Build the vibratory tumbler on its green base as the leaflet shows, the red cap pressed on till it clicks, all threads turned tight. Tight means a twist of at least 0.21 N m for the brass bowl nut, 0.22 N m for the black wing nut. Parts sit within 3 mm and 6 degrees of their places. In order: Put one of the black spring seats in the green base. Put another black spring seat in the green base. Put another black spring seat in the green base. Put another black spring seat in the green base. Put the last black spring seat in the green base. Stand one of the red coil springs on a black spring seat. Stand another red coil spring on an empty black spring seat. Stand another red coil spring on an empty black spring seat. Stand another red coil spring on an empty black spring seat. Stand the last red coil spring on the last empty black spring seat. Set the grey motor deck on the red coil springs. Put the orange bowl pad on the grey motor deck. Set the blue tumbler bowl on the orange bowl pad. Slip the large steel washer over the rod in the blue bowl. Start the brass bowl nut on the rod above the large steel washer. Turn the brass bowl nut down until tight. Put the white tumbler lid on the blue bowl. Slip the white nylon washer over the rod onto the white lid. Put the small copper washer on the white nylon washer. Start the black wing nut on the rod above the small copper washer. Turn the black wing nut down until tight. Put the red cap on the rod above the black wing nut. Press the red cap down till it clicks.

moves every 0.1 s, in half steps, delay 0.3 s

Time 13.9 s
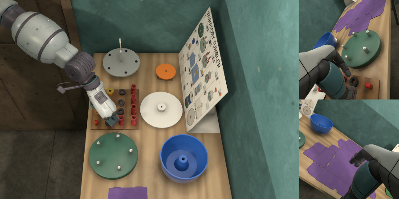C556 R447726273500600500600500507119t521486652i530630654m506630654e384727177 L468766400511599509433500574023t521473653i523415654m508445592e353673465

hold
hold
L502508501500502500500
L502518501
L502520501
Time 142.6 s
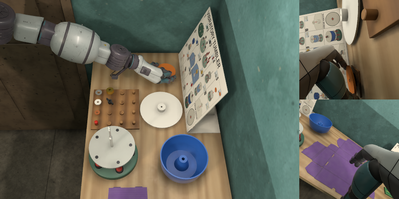C556 R447726273500600500600500507119t521486652i530630654m506630654e383727176 L526771465557556560427501568053t521493654i522391655m509446589e374690450

L500474500m500500496
L495462490m500500496
L483452472
L472450448499502502500m500500497e472458529
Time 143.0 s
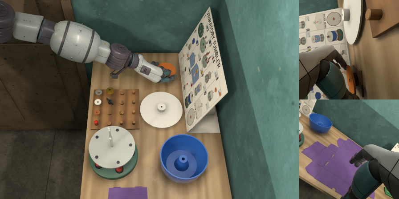C556 R447726273500600500600500507119t521486652i530630654m506630654e383727176 L526768465557556560427501568053t521492654i522391655m509446585e374688451

L461450429499504502500e466460529
L456450418500504500500m500499498e462468528
L454450413500504500500
L454454413499504502500m500498498
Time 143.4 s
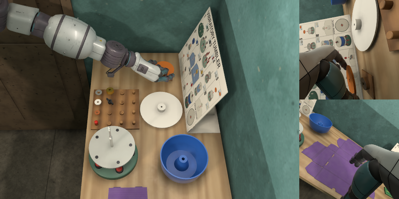C556 R447726273500600500600500507119t521486652i530630654m506630654e383727176 L521758455558556560428501569053t521492654i522391655m509446581e368681456

L455450413499506502500
L455452413500506500500
L455452415500504500500
L454452413500504500500
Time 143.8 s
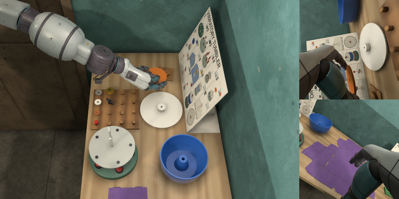C556 R447726273500600500600500507119t521486652i530630654m506630654e383727176 L511747436560556558430501571054t521492654i522391655m509444579e361676461

L455448413500504500500e489478507
L455450413499504502500
L457448414499504502500
L455454413499504502500
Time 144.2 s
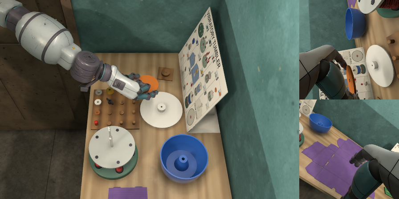C556 R447726273500600500600500507119t521486652i530630654m506630654e383727176 L501736418562555556432501574054t521492654i522391655m509444578e357672463

L455450415500504500500
L455448415500504500500
L455450415500504500500e516488496
L455452413500504500500e523488494
